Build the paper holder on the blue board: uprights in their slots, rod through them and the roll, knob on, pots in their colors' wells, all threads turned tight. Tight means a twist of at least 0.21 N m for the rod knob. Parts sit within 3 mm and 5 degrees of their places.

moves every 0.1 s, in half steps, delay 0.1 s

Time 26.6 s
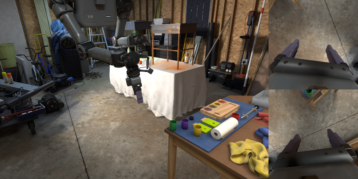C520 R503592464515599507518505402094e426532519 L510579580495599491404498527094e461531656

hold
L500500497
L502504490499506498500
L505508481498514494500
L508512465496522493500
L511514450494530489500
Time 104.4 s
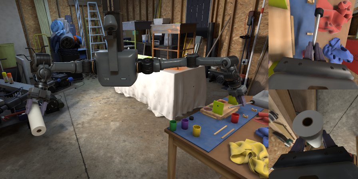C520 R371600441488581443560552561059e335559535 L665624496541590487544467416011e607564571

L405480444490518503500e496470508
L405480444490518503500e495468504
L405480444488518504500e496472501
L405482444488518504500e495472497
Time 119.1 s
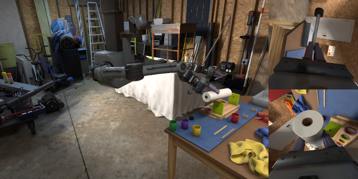C520 R621604494580555474465576554059e499558476 L692611610588524460517404480011e570597685

L514486435500506500500e527502457
L512484439500506500500e527494460
L511484447499504498500e522496464
L509484457499504498500e517496470
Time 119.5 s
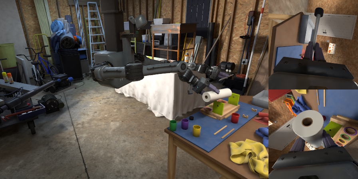C520 R621604494580555474465576554059e499558476 L695608596587524456516403479011e576597676

L505486465e512492480
L504488479
L501494489500502500500
hold
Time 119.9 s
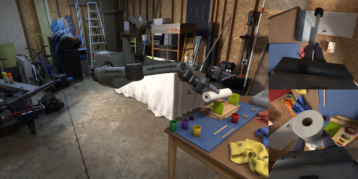C520 R621604494580555475465576554059e499558476 L695606591586524454516403479011e578596673

hold
hold
R502496499 L503498500
Re500506500 L503496500e502506499
Re498512501 Le503514500
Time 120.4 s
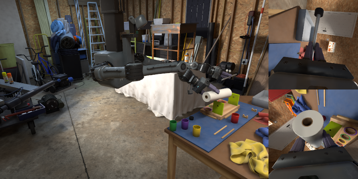C520 R621604494580555474465576554059e499559477 L695606591586524454516403479011e578596673

Re498514501 Le503518500
Re498516504 L500496500e503520500
Re498518504 Le504522499
Re498520504 Le503524497
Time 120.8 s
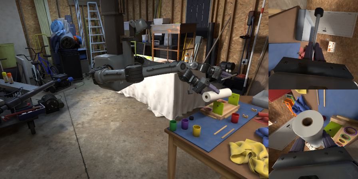C520 R621604494580555475465576554059e499563477 L695606591586524454516404479011e579601673

Re498516504 Le503522497
Re498514504 L502500499e503520497
Le502516499
R500498500
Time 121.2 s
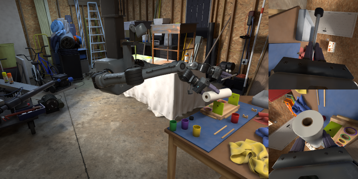C520 R621604494580555475465576554059e499566478 L695606591586524454516403479011e580605672

hold
hold
hold
hold
R520492515500498497500 L510504481
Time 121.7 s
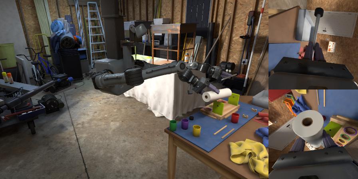C520 R621604494580555475465576554059e498566478 L695606591586524454516403479011e580605672

R541488531500494497500 L524510460
R562490547502490496500 L533520442
R574498556503490495500 L538534436499498498500
R576510562503490495500 L537550431
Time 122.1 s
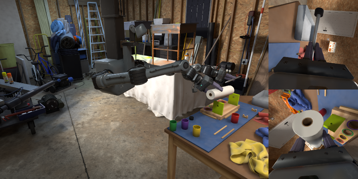C520 R633603504582554480463576553059e507567488 L702611580586524454516403480011e584608659

R575520563502490493500 L534558434
R571528558502490493500 L531562443500498500500
R566534552501490494500 L528560452
R550532539502492496500 L519548464
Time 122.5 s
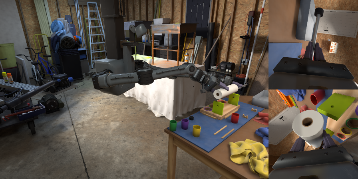C520 R648610517585551487461577551059e517574505 L709624567586524455516403480011e586610641

R532522526502496496500 L512536477
R514512511500498497500 L507518489
L502504496
R502498499 L502498499
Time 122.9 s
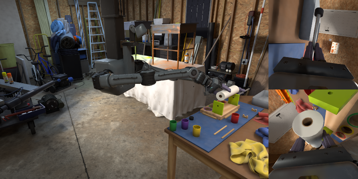C520 R652613520586550490461577551059e519578511 L710629564586524455516403480011e586611635

hold
hold
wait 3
R503498497
hold
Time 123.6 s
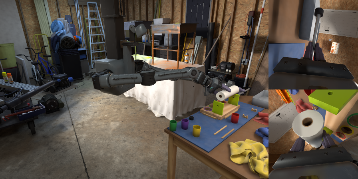C520 R653613520586550490461577551059e519578511 L710629564586524455516403480011e586611635

R502498499
hold
hold
R500516500
R501534502
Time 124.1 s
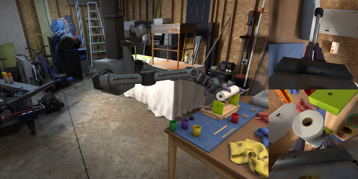C520 R652615520586550490461577551059e519578511 L710629564586524455516403480011e586611635

R501540502
R501536504502500499500 L499498498
R501534502 L494498492
R502530499e502510499 L487498487502500499500
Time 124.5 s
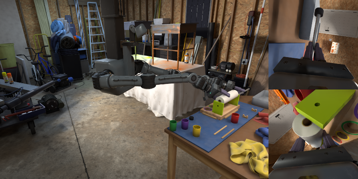C520 R652623521586550490461576552059e519583510 L710629563586524455516403480011e586611635

R502530499 L483498486
R501524502 L480500485
R501514502 L482498484
L483498486
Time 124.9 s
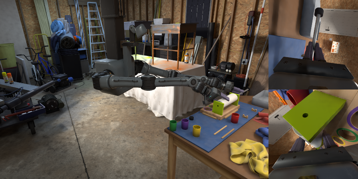C520 R652629521586550490461576552059e520586510 L705630560586524455516404479011e585614638

L483496486
L486498489
L492498491
hold
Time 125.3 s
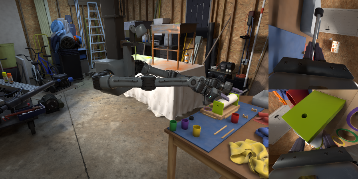C520 R652629521586550490461576552059e520586510 L702629557586524455516403479011e585615639

L502498499
hold
R502498499
hold
L495498494
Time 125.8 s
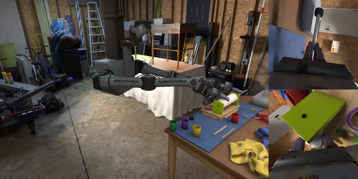C520 R652629521586550490461576552059e520586510 L702629557586524455516403479011e585615639

L482498484
L472498479
L470500476
L470498476
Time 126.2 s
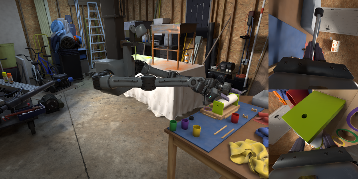C520 R652629521586550490461576552059e520586510 L697629553586524455516403479011e584617640

L471498474
L473498476
R502500499 L473500476
L479498484
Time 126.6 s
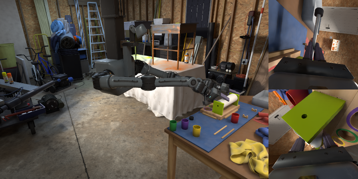C520 R652629521586550490461576552059e520586510 L690629548586524455516403479011e583619641

L491498492
hold
hold
hold
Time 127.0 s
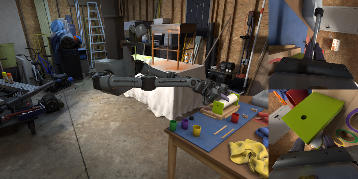C520 R652630520586550490461576552059e520586510 L689629547586524455516404479011e583619641

R501498502
L502498499500500500533
hold
hold
hold
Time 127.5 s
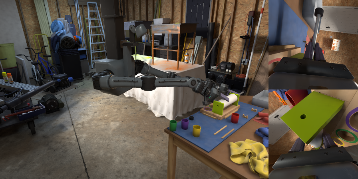C520 R652630521586550490461576552059e520586510 L689629547586524455516404479011e583619641

hold
R502498499
hold
hold
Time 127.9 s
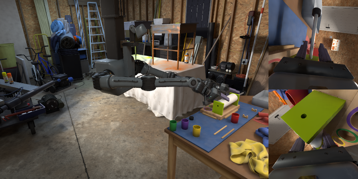C520 R653629521586550490462577552059e520586510 L689629547586524455516403479044e583619641

L504502502
L519500513
L536500528
L550498539
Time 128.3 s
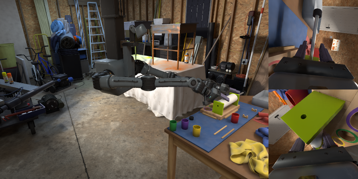C520 R652630521586550490462577552059e520586510 L691629549586524455516403479044e584618640

L558500546
L562500547
L562498547
L561498546
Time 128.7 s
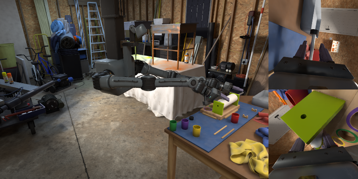C520 R653630521586550490462577552059e520586510 L704629559586524455516404479044e585614637

L560498544
L548500536500502500500
L534500526
L517500514
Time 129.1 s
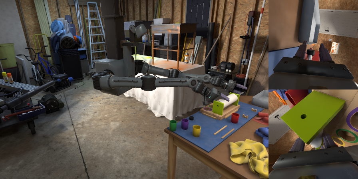C520 R653629521586550490462577552059e520586510 L716629568586524454515403479044e587606628

hold
hold
hold
L503498500500500500460
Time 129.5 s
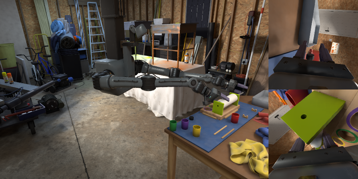C520 R652630521586550490462576552059e520586510 L717629569586524454516403479044e587606627

L502498499500500500460
L500500500500500500460
hold
L500500500
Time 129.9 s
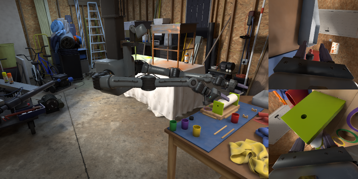C520 R653629521586550490462577552059e520586510 L717629569586524454516404479040e587606627

L502498499500500500467
L502498499
hold
hold
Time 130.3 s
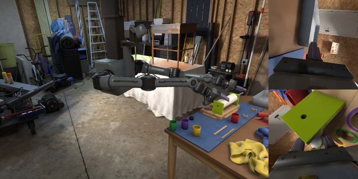C520 R653629521586550490462577552059e520586510 L717629569586524454516403479000e587605627

hold
L500500500
hold
hold
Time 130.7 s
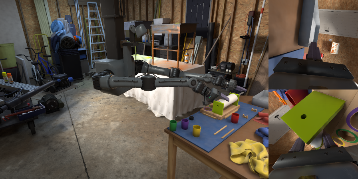C520 R653630521586550490462577552059e520586510 L717629569586524454516404479000e587605627

L491500492
L480498485498502501500
L472500482497508503500
L468500477497516503500
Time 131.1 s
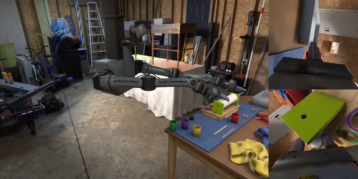C520 R653629521586550490462577552059e520586510 L714629567585524453516403479000e586609633

L463502471495522504500
L461500468497524505500
R500496500 L462500469497524505500
R500494500 L462498469497524505500
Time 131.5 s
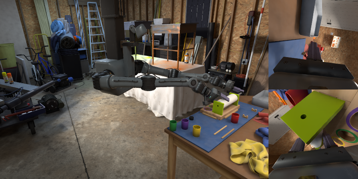C520 R652630521586550490461576552059e520586510 L706629561575525439516403479000e586610638

R502492499 L460500470497524505500
R502492499 L459498469495524504500
L460500470497524505500
L462500472497522505500
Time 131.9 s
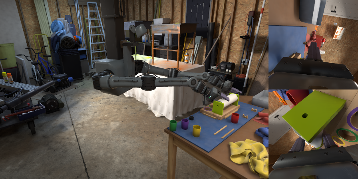C520 R652629521586550490461576552059e520585510 L697629554562526426516403480000e586610639

L471498477497516503500
L480500485497510503500
L486500489498506501500
L487500490
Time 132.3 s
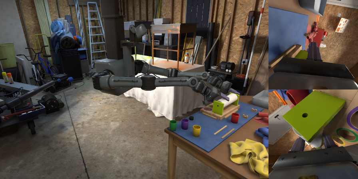C520 R652629521586550490461576552059e520585510 L691629549553525419516403480000e586610640

L488498489
L490498490
L492500494
hold
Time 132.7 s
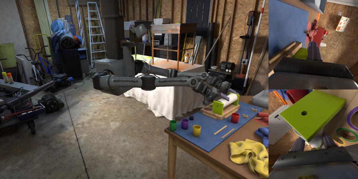C520 R653629521586550490461576552059e520585510 L689629548554525419515403480000e586611641

hold
hold
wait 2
R499498498
hold
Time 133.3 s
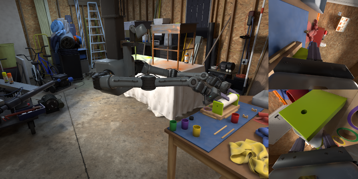C520 R652629521586550490461576552059e520585510 L689629548554525419515403480000e586611641

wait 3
R500498497
R500496497
hold
R500496500
R498496501
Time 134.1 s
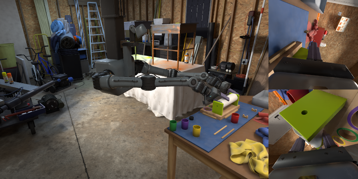C520 R652629520586550490461576552059e519585510 L689629548554525419515403480000e586611641

hold
R498498501
R500500500
hold
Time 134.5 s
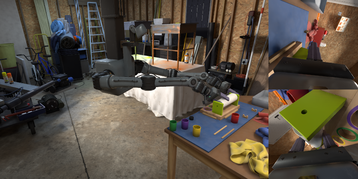C520 R652629521586550490461576552059e519585509 L689629548554525419515403480000e586611641

R500500497
hold
R502498496
hold
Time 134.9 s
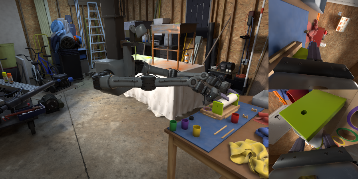C520 R652629520586550490461576552059e519585510 L689629548554525419515403480000e586611641

R500498500
R498498501
hold
hold
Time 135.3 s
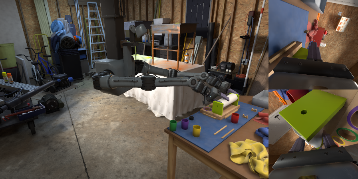C520 R652629521586550490461576552059e519585510 L689629548554525419515403480000e586611641

L491500489
L483500486e500500510
L478500482
L475500479
L478504479
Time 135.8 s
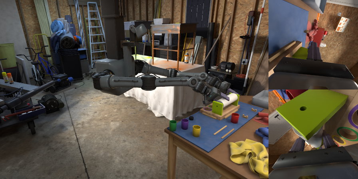C520 R653628521586550490462576552059e520585510 L688629547555525420515403480000e585612644

hold
hold
hold
L495502491
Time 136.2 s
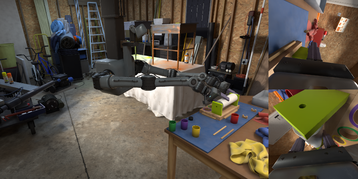C520 R652629520586551490461576551059e519585509 L687629547555525420515403480000e585612644

L505502496
L511502504
L516500510
L513500510
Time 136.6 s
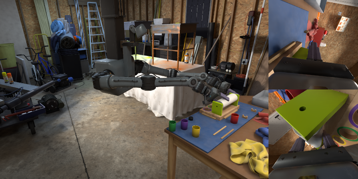C520 R652629520586550490461576552059e519585510 L688629547553525419515403480000e586610642

hold
hold
hold
hold
R499496498
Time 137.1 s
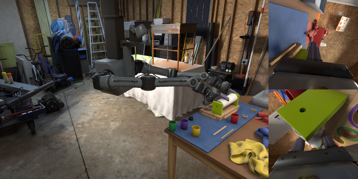C520 R652629520586550490461576552059e519585510 L689629548553525419516403480000e586610641

R496498495498500501500
R494498492
R494498492
hold
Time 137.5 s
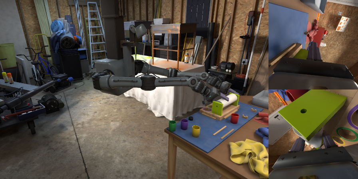C520 R651629520585551489461576551059e519585507 L690629548553525419516403480000e586610641

R499498498
R500496500499500498500
hold
R502498499
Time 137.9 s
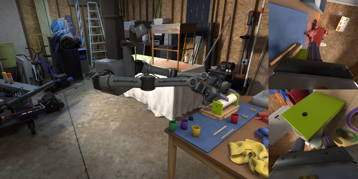C520 R650629519585551489461577551059e519585507 L690629548553525419516403480000e586610641

R502498499500500500500
hold
hold
hold
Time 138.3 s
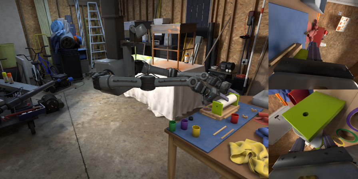C520 R650629519585551489460577551059e519585507 L689629548553525419516403480000e586610641

hold
R501498502
hold
R503496500
R503496500
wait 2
L496500495
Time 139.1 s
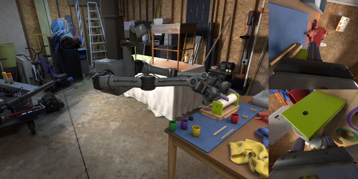C520 R651629519585551489460577551059e519585508 L690629548553525419516403480000e586610641

L494500492501500502500
L495500494
L496500495
L496500498
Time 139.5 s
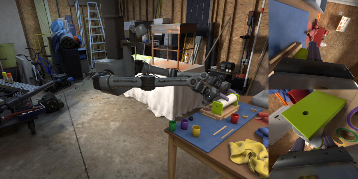C520 R651629519585551489460577551059e519585508 L688629547553526419516403479000e586610642

hold
L499500498
hold
hold
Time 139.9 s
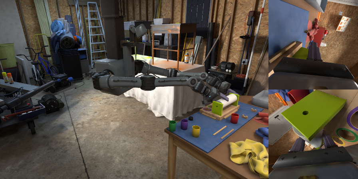C520 R651629519585551489460577551059e519585508 L688629547553526419516403479000e586611642

R502496499
R503496500500500500500
hold
L499500498
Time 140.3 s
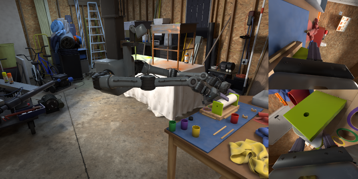C520 R651629519585552489460576551059e519584508 L688629546553526419516403479000e586611642

R500496497
hold
R502496499498500501500
hold
